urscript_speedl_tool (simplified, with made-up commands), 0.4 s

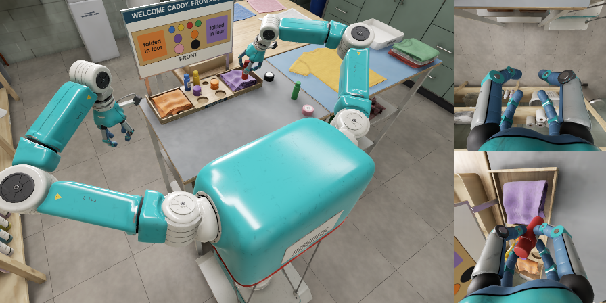R 100 618 970, -29 91 29, -26 21 -94, 23, tips 0 -17 123, 16 0 122, 0 19 123, -22 0 123. L -319 590 532, 1 100 0, 97 -1 -24, 40, tips 0 27 123, 27 0 123, 0 -27 123, -27 0 123. Base. Camera 747, 2 78 63, 100 -2 0

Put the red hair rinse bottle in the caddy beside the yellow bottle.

right: speedl(in_tool([-0.228, 0.025, 0.081, -0.04, 0.07, 0.00]), a=5)
right: rq_move(239)
right: set_thumb([0.000, -0.005, 0.002])
right: set_index([0.005, 0.000, 0.002])
right: set_middle([0.000, 0.005, 0.002])
right: set_ring([-0.007, 0.000, 0.002])
left: speedl(in_tool([0.000, 0.000, 0.000, 0.00, 0.00, 0.00]), a=5)
left: rq_move(174)
left: set_thumb([0.000, 0.000, 0.000])
left: set_index([0.000, 0.000, 0.000])
left: set_middle([0.000, 0.000, 0.000])
left: set_ring([0.000, 0.000, 0.000])
set_base([0.000, 0.000, 0.000])
